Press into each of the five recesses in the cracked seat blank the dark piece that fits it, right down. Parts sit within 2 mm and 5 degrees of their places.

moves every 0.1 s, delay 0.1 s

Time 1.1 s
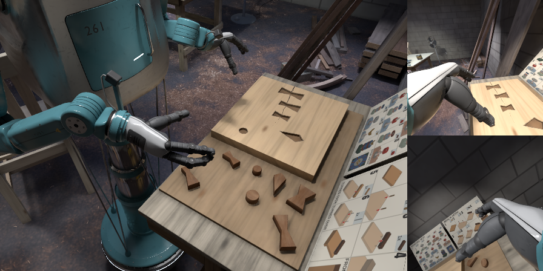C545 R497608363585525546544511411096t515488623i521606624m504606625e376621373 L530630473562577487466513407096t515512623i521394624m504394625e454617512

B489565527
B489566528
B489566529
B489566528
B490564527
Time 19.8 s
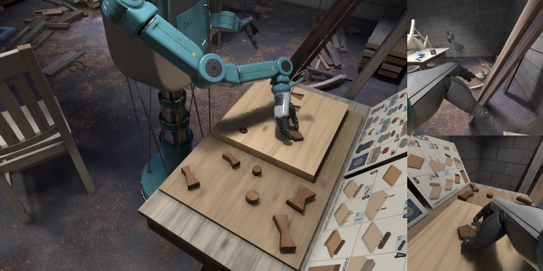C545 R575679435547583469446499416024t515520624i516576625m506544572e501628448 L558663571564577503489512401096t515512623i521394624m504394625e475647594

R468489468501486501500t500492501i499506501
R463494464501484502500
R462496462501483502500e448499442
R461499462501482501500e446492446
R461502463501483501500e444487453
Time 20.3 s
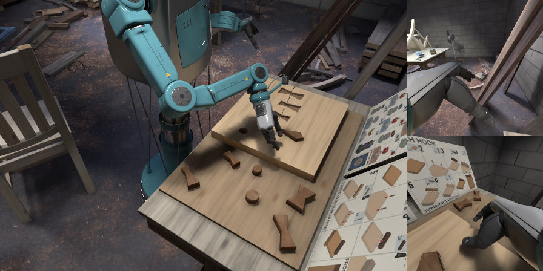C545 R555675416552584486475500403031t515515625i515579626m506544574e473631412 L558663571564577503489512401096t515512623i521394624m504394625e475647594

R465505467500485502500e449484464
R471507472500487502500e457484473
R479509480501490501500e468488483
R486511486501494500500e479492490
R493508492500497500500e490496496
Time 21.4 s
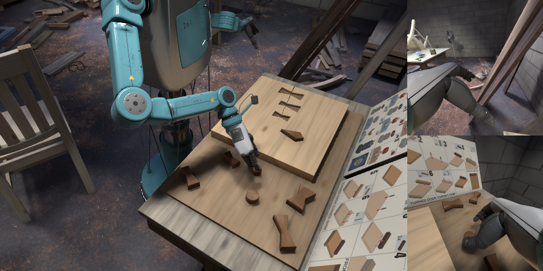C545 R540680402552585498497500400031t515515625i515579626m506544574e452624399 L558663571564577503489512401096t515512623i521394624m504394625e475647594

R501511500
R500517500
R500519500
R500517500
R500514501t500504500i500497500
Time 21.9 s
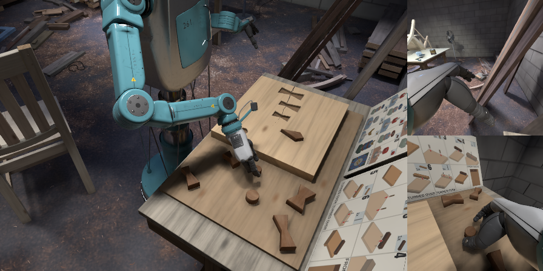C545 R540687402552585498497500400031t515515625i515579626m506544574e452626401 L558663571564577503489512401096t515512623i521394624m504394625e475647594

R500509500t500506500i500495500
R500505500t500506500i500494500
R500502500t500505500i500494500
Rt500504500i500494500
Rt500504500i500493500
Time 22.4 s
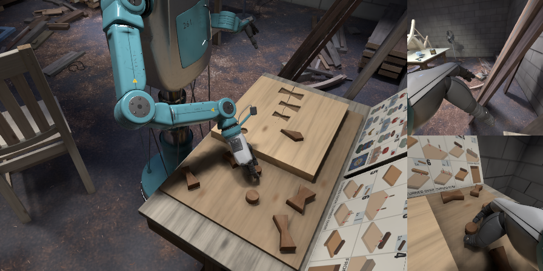C545 R540691402552585498497500400022t515521625i515573626m506544574e453628402 L558663571564577503489512401096t515512623i521394624m504394625e475647594

Rt500505500i500493500
Rt500505500i500493500
Rt500505500i501493500
Rt500504499i501495499
Rt500509498i501490497m500500498
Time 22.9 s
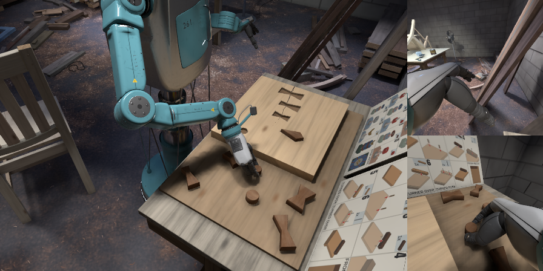C545 R540691402552585498497500400015t515525625i515566627m506544574e452628402 L558663571564577503489512401096t515512623i521394624m504394625e475647594

Rt501514496i502486495m500500497
hold
Rt501516496i502485496m500500497
R500498500m500500497
R500494500t501515496m500500497
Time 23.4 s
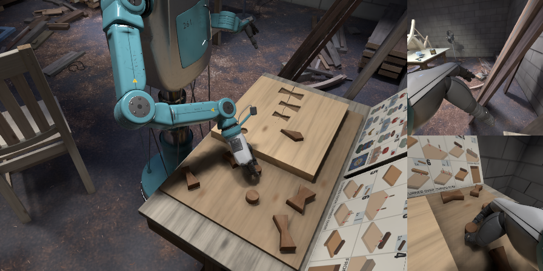C545 R540691402552585498497500400013t515526625i515565626m507544570e452628402 L558663571564577503489512401096t515512623i521394624m504394625e475647594

R500488500
R500484500m500500497
R500481500e500491493
R501480500
R500483500m500500497
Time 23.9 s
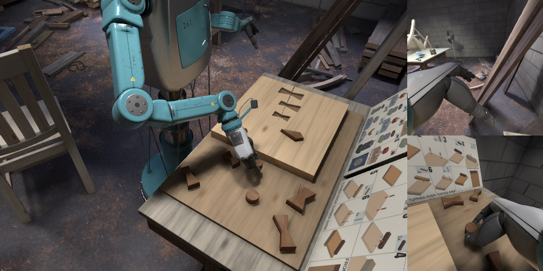C545 R540683402552585498497500400013t515526624i515565626m507544566e452626400 L558663571564577503489512401096t515512623i521394624m504394625e475647594

R500487500
R500493500
Rm500501498
hold
hold
R499495504
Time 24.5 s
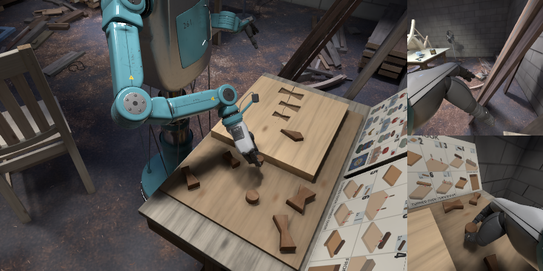C545 R540679402552585498497500400014t515526624i515565626m507545563e452624398 L558663571564577503489512401096t515512623i521394624m504394625e475647594

R498491510
R496489522500499500500
R495491533
R493494543500499500500e511511510
R492497549500499500500e514514514
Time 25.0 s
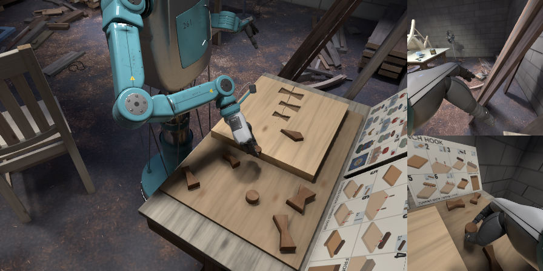C545 R538674413552585499498500400014t515526624i515565626m507545562e454627401 L558663571564577503489513401096t515512623i521394624m504394625e475647594

R491500552500498500500e515518518
R491504551e515520522
R492508545500499501500e514519523
R494511536500499501500
R496513522
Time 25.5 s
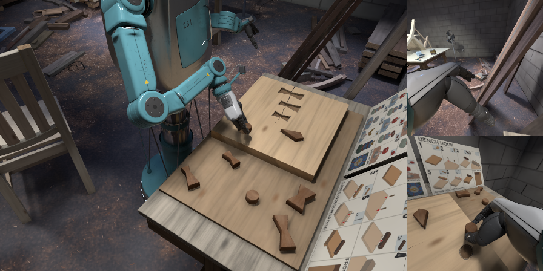C545 R534675437552585500500500400014t515526624i515565626m507545562e460634410 L558663571564577503489512401096t515512623i521394624m504394625e475647594

R498513509
R499509503
R500505501
hold
hold
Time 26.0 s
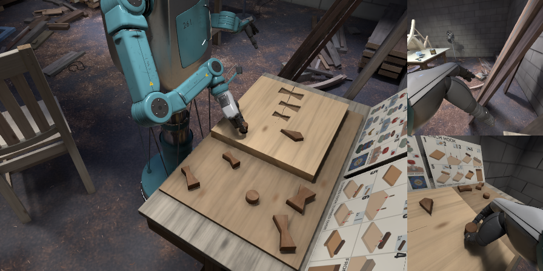C545 R533680443552586500500500400014t515526624i515565626m507545562e461638414 L558663571564577503489512401096t515512623i521394624m504394625e475647594

hold
R500501499
R500502499
R500503499
R500503500
R500503500
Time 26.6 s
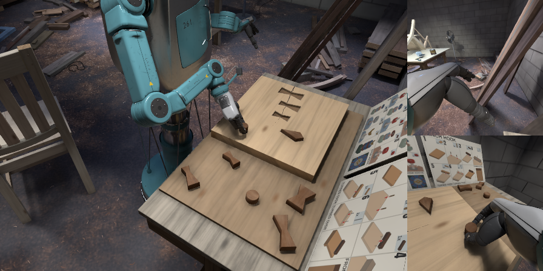C545 R533682443552586500500500400014t515526624i515565626m507545562e461638414 L558663571564577503489512401096t515512623i521394624m504394625e475647594

R500503500
R500503500
R500503500
R500502500
R500502500
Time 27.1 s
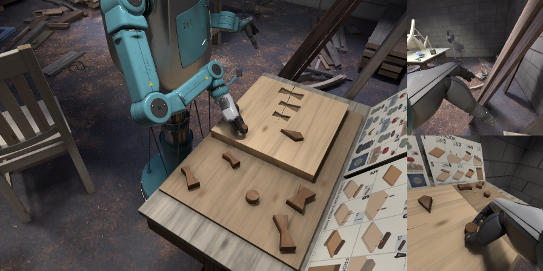C545 R533683443552586500500500400014t515526624i515565626m507545562e461639415 L558663571564577503489512401096t515512623i521394624m504394625e475647594

hold
hold
hold
R500502500
R500504500
R500505500
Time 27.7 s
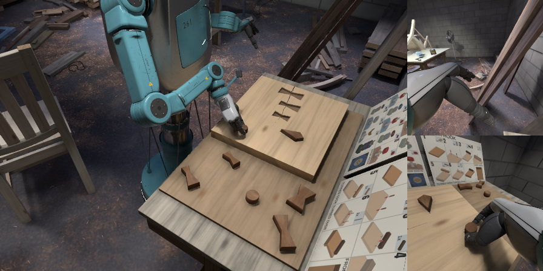C545 R533684443552586500500500400014t515526624i515565626m507545562e460639415 L558663571564577503489512401096t515512623i521394624m504394625e475647594

R500507500t501511498i502489497
R500508500t500504499i500496499
R500509500t500499500i500501500
R500508500501500501500i500502500
R500507500t499498500
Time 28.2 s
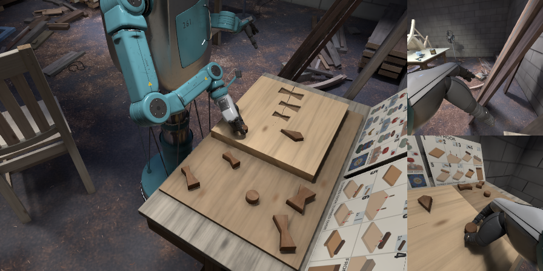C545 R533684443553585500500500400015t516525624i515565626m507545562e460639415 L558663571564577503489512401096t515512623i521394624m504394625e475647594

R500505500t499498500i500504500
R500504500t498494500i499509500m500499502
Rt498488500i499516500m500499506
Rt498487500i499517500
Rt498487500i500515500m500500506
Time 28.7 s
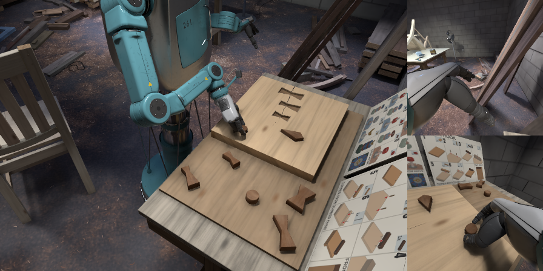C545 R533684443552585501500501400024t516519624i515572625m507544566e460639415 L558663571564577503489512401096t515512623i521394624m504394625e475647594

Ri500511500m499500506
R500503500
R500499500t499502500i499500500m500500504e503498497
R499493499500499501500t499506500i500496500
R498486495500497500500t500503500i500498500
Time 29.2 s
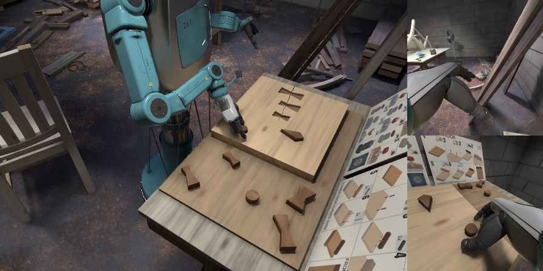C545 R533684443552586501501501400037t515512624i515583625m506544574e460639415 L558663571564577503489512401096t515512623i521394624m504394625e475647594

R495482489500494499500t500493501i500506501
R491486479500489499500t500485500i500512500
R489491472500486499500i500511500
R487495469500484499500e464464466
R487497469500483499500
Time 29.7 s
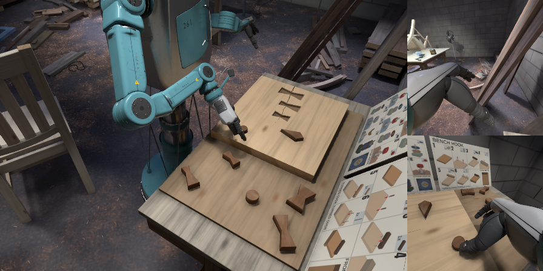C545 R528677432552585512522500402052t515501624i515593625m507544574e448626400 L558663571564577503489512401096t515512623i521394624m504394625e475647594

R487499469500483499500
R487501469500484499500
R488503472501485499500
R490505476501487499500
R492507482501490499500
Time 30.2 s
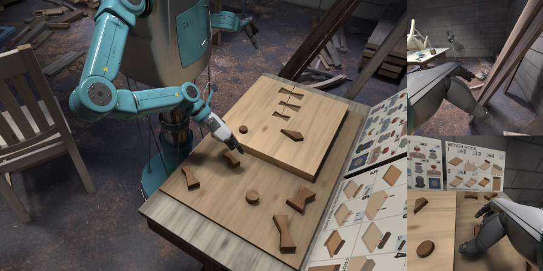C545 R522677418548584525547500411053t515500624i515593625m507544574e433611392 L558663571564577503489512401096t515512623i521394624m504394625e475647594

R494508487500493500500
R497506493
R500503498500499500500
hold
hold
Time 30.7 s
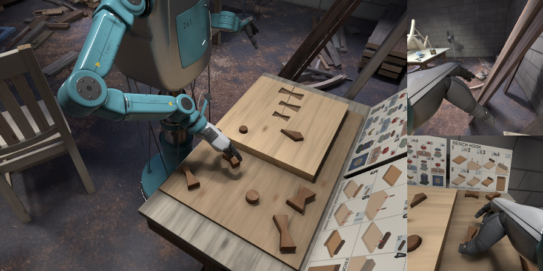C545 R520680414546584529554500416053t515500624i515593625m507544574e428606391 L558663571564577503489512401096t515512623i521394624m504394625e475647594

hold
R500506501
R500512501
R501517500
R501519500
R500517500e506508502
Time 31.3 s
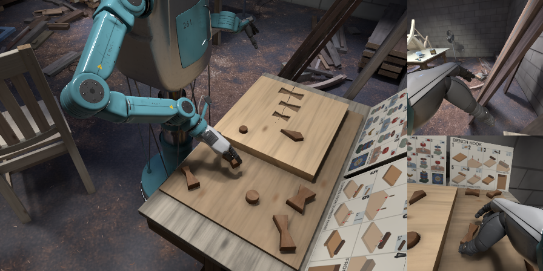C545 R520684414546584530554500416053t515500624i515593625m507544574e429609392 L558663571564577503489512401096t515512623i521394624m504394625e475647594

R499514500t500503500i500497500
R500510500t500506500i500494500
R500506500
Rt500505500i500494500
Rt500505500i500494500
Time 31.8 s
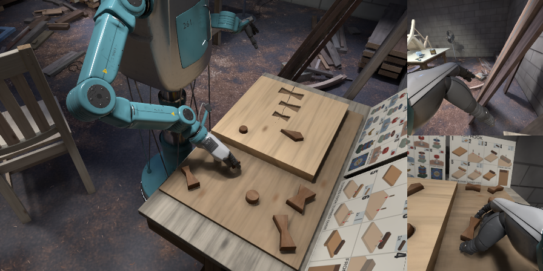C545 R520691414546584530554500416045t515505624i515588625m507544574e431612393 L558663571564577503489512401096t515512623i521394624m504394625e475647594

Rt500505500i500494500
Rt500505500i500495500
Rt500504500i500495500
Rt500502500i500497500
Rt500507500i500492500m500500498
Rt501512499i501488499m500500497
Rt501513499i501487499
Rt501515499i501486499m500500497
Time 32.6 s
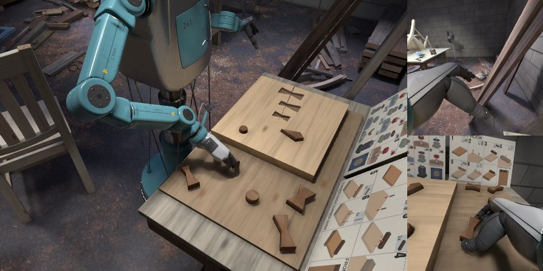C545 R520691414546584529554500416037t515510624i515581625m507544573e431612393 L558663571564577503489512401096t515512623i521394624m504394625e475647594

Ri501486498m500500497
R500498500m500500497
R500495500m500500497
R500489500
R500483500m500500497
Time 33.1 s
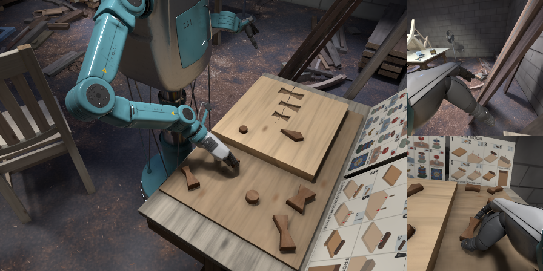C545 R520689414546584529554500416036t515511624i515580625m507544567e430611392 L558663571564577503489512401096t515512623i521394624m504394625e475647594

R501480500
R500480500m500500497
R500483501
R500488500
R501493500m500501498
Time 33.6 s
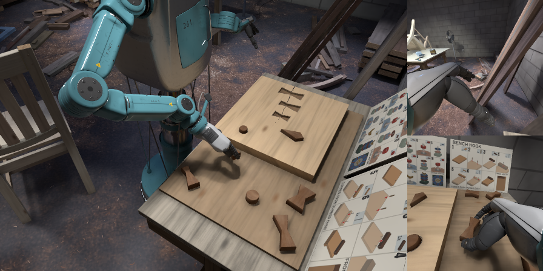C545 R520680414546584529554500416036t515511624i515580625m507544564e428607391 L558663571564577503489512401096t515512623i521394624m504394625e475647594

hold
hold
hold
R502495502500499500500
R506490506500498500500
R514488513500497499500
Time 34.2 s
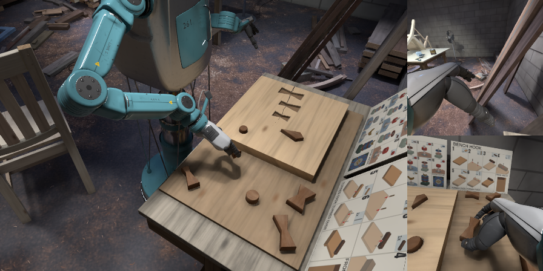C545 R521677415545584530555500416037t515511624i515580625m507545562e428606390 L558663571564577503489512401096t515512623i521394624m504394625e475647594

R523488521500495499500e520507499
R530490528501493500500e529511500
R535492531500492500500e535514502
R536495533500491500500
R537497534500491500500
